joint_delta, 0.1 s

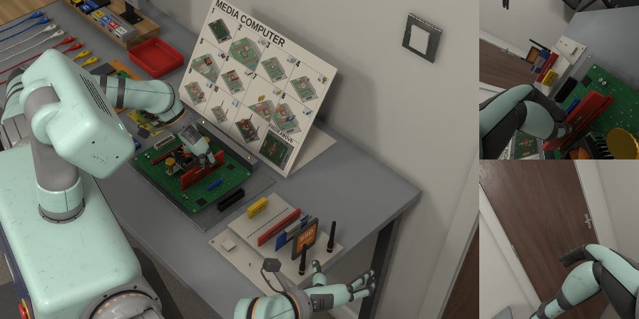R joints 1 14 -12 143 11 -72 111, 440 -177 257, 72 60 -34, 67 -74 11, 81, tips 13 -10 103, 18 89 104, 3 90 105. L joints 11 71 -23 104 107 -53 -49, 415 343 61, 22 5 -97, -35 94 -3, 3, tips 12 -30 105, 18 -44 106, 4 -46 105. Torso joints 290. Base. Camera -85 -733 1306, 34 61 -72, 88 -48 1

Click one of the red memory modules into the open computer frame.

L498492497493494504493497t504486495i500505497m500502499 B500500500
